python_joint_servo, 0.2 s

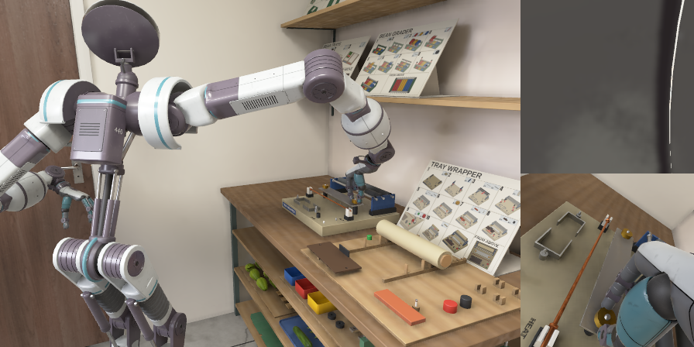R joints 36 106 -57 85 -17 43 89, 445 -771 932, -1 1 -100, 83 56 0, 9, tips 16 36 152, 25 77 154, 9 55 80. L joints -25 31 34 130 98 -102 -63, 154 340 844, -36 -28 -89, -25 95 -19, 93, tips 21 -1 153, 30 -115 154, 6 -115 154. Torso joints 496. Base. Camera -1045 -809 1397, 93 27 -24, 28 -96 -2
right.servo_j([0.637, 1.852, -0.997, 1.480, -0.301, 0.744, 1.547])
right.gripper.move(0.009)
right.move_thumb(0.016, 0.036, 0.152)
right.move_index(0.025, 0.077, 0.154)
right.move_middle(0.009, 0.055, 0.080)
left.servo_j([-0.443, 0.533, 0.590, 2.268, 1.706, -1.788, -1.097])
left.gripper.move(0.093)
left.move_thumb(0.021, -0.001, 0.153)
left.move_index(0.030, -0.115, 0.154)
left.move_middle(0.006, -0.115, 0.154)
torso.move(0.496)
base.move(0.000, 0.000, 0.000)

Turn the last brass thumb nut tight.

right.servo_j([0.630, 1.925, -1.056, 1.610, -0.221, 0.455, 1.750])
right.gripper.move(0.000)
right.move_thumb(0.026, 0.066, 0.142)
right.move_index(0.029, 0.047, 0.142)
right.move_middle(0.009, 0.056, 0.079)
left.servo_j([-0.443, 0.533, 0.590, 2.270, 1.706, -1.787, -1.095])
left.move_thumb(0.022, -0.002, 0.153)
